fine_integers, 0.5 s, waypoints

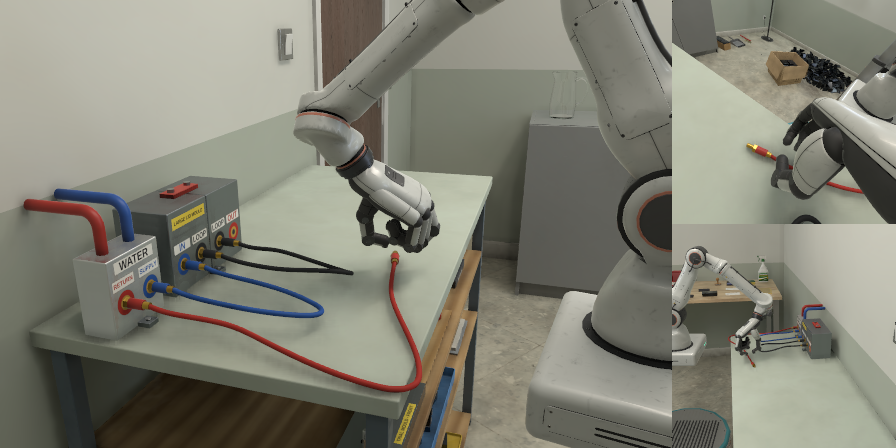R 484 -133 44, 17 -23 -96, -92 -38 -7, 9, tips 24 45 154, 25 89 157, 9 61 105, -14 57 93, -30 56 85. Base. Camera 94 817 442, 45 -83 -32, -88 -47 -2
48414,-13349,4445,24964,-16952,4083,894,2385,4499,15443,2462,8925,15691,889,6120,10467,-1417,5724,9335,-3031,5561,8454,0,0,0

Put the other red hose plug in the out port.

49561,-16524,674,24675,-17156,3989,798,2387,4604,15442,2451,8751,15684,875,6148,10511,-1425,5747,9342,-2994,5580,8404,6,2,-1
